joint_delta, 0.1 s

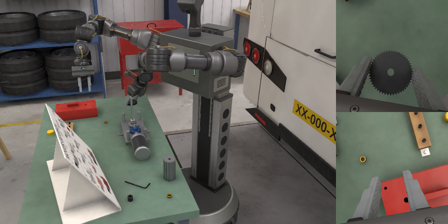R joints 119 61 -113 114 -62 15 -91, 520 -331 1006, 23 35 -91, 84 -54 0, 33. L joints 103 -14 -101 113 -50 -18 -45, 332 -197 929, 10 -52 -85, -98 -18 0, 60. Torso joints 689. Base. Camera 1262 1070 1633, -62 -65 -45, -72 69 -1

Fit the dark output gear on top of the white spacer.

R500499500501500500501500 L556531545522481553533490 B500500500
